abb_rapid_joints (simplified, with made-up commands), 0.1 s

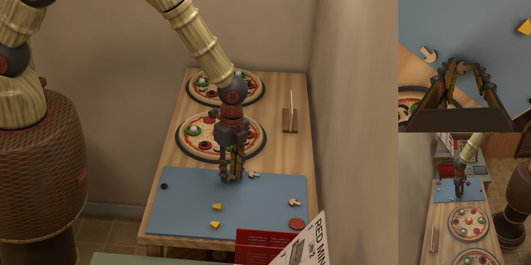R joints -9 31 35 81 0 32 47, 625 98 39, 0 0 -100, -61 -79 0, 34. Torso joints 335. Base. Camera 827 -1168 1042, -19 81 -56, 97 22 0
MoveAbsJ [-9.3,31.5,35.2,81.0,0.0,31.8,47.0], v10, fine, tool0;
g_MoveTo 34.0;
Set_torso [335.4];
Set_base [0.0,0.0,0.0];

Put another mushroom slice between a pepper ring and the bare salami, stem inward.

MoveAbsJ [-10.8,28.7,34.5,82.5,-0.1,33.8,46.8], v150, fine, tool0;
g_MoveTo 33.8;
